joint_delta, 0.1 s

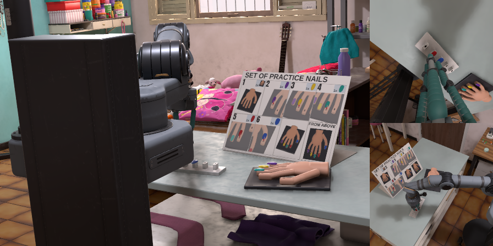R joints -12 -19 77 40 -21 78 -86, 633 298 69, -6 -1 -100, 99 9 -6, 23. Torso joints 852. Base. Camera -831 -756 577, 79 56 -23, 57 -82 -7

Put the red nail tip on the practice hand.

R494499506494496494493500 B500500500
